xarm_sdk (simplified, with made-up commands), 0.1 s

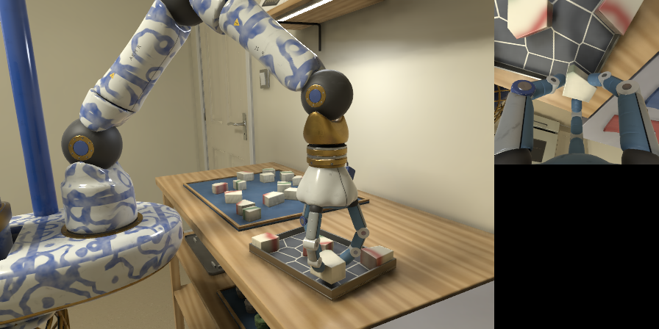R 378 -340 54, -1 -1 -100, -1 -100 1, 38, tips 0 -26 146, 23 13 146, -24 14 146. Base. Camera 61 -760 310, 40 90 -19, 91 -41 -4
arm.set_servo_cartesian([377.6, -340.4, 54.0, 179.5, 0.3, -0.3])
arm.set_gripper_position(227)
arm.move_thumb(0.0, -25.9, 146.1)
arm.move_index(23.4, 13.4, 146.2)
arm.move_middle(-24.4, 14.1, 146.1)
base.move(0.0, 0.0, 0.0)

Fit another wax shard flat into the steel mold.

arm.set_servo_cartesian([377.4, -341.4, 44.7, 179.6, 0.3, -0.5])
arm.set_gripper_position(140)
arm.move_thumb(0.0, -21.6, 143.8)
arm.move_index(14.5, 10.0, 143.2)
arm.move_middle(-15.4, 10.8, 143.1)
base.move(0.1, 0.0, 0.0)
